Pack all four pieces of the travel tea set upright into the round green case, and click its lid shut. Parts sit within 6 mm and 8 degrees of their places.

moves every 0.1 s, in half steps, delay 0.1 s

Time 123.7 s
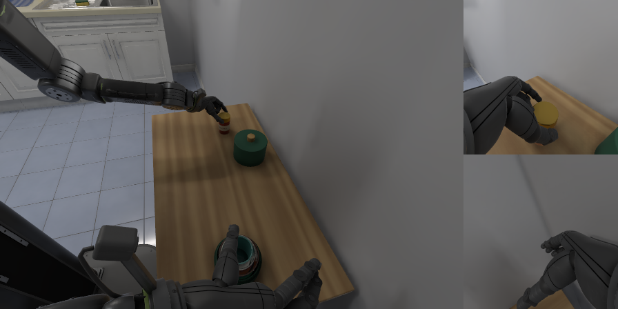C546 R512568276547540578587490452080t513490603i518589604m503590605r489590602l476588586e404586242 L495621414569571486481500402035t512493604i513428605m506463562r492466556l483467550e386578391

Lt500495500
Lt500495500i500505500
Lt500496500i500505500
Lt500496500i500505500
Li500505500
Lr500500499
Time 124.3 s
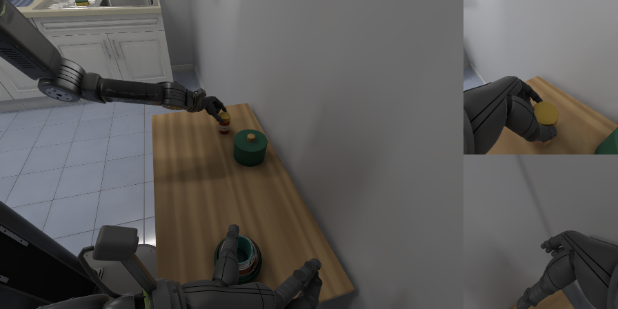C546 R512568276547540578587490452080t513490603i518589604m503590605r489590602l476588586e404586242 L495620414569571486481500402026t513488605i512435605m506463562r492466556l483467550e386578391

Lt501488498i502511498m500500498r500500498l500500498
Lt501480496i502518496m500500497r500500497
Lt501479495i502520495l500500498
L498488498t501478495i502521495m500500497r500500498l501500498e498494512
L498472498500502500500t502478495r500500498
L499448484500506498500m500500497r500500498l501500498
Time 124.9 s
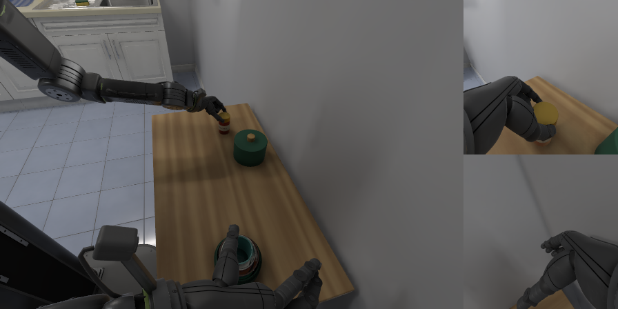C546 R512568276547540578587490452080t513490603i518589604m503590605r489590602l476588586e404586242 L495620414569571486481500402024t512486604i512437605m506463559r492466553l482467548e386577392

L502428462500514500500r500500498l500500498
L504418434500520500500
L508422408500526500500i503522495m500500498r500500498l500500498e497486520
L509434392500530500500e504490513
L510446382500532498500e511494508
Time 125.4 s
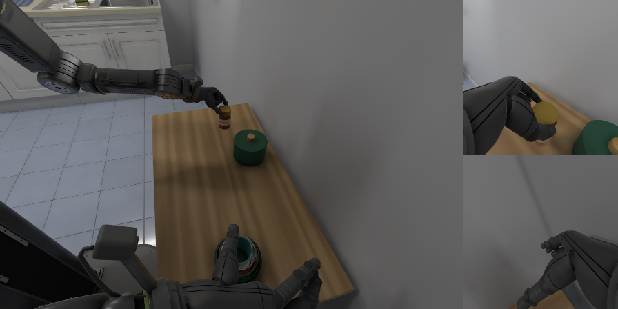C546 R512567276547540578587490452080t513490603i518589604m503590605r489590602l476588586e404586242 L496607405567571480471500404024t513486604i512436605m506463556r492467550l482467545e384575397

L511456376500536498500m500499498r500499498l500499499
L512464372498538500500
L512470370498540500500
L514474371500542500500e535502497
L514478371500544500500e541502498
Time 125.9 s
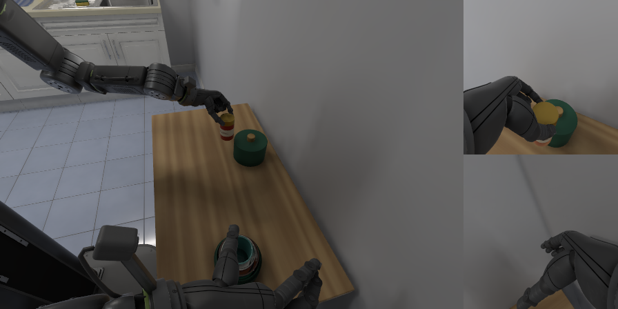C546 R512568276547540578587490452080t513490603i518589604m503590605r489590602l476588586e404586242 L499597376559571462446500416024t513486604i513437605m506462553r492466548l482466544e389575396

L514482371500544500500e547502495
L514486369498544500500e550504490
L514488369498544498500e555504484
L514490369498544498500
L514492369500542500500
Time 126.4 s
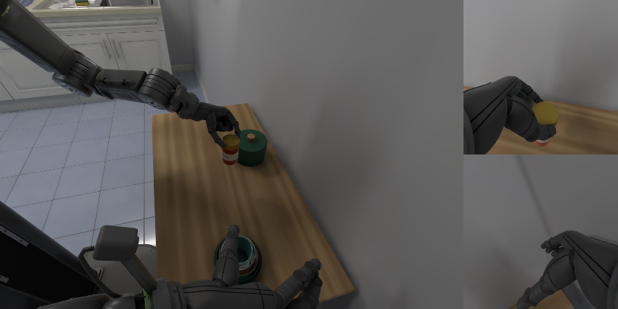C546 R512568276547540578587490452080t513490603i518589604m503590605r489590602l476588586e404586242 L501594351546571447424500434024t513486604i513437605m506462553r492466548l482466543e397575395

L514494369500542500500
L515496367500540500500
L515500367498538500500
L515504367498534500500e567502446
L514508371498530500500
